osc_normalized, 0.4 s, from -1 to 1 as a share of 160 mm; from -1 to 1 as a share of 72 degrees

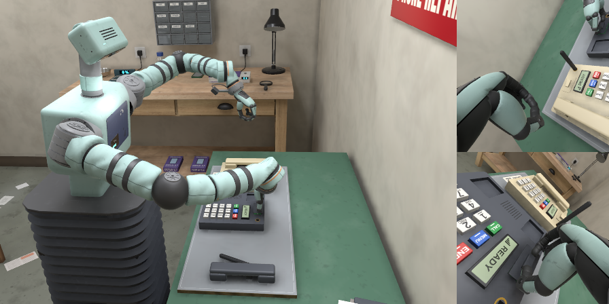R 546 -72 51, -8 0 -100, -4 100 0, 12, tips 14 21 91, 14 55 92, 5 38 53. L 496 254 214, 0 0 -100, -91 42 0, 0, tips 14 -33 90, 16 -43 91, 6 -37 57. Base. Camera 577 -1141 756, -10 90 -43, 99 10 -3

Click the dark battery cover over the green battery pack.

[-0.004, -0.004, -0.026, -0.001, 0.000, -0.009, 1.00, 0.000, 0.000, 0.000, 0.000, 0.000, 0.000, 0.000, 0.000, 0.000, 0.000, 0.000, 0.000, 0.000, 0.000, 0.000, 1.00, 0.000, 0.000, 0.000, 0.000, 0.000, 0.000, 0.000, 0.000, 0.000, 0.000, 0.000, 0.000]
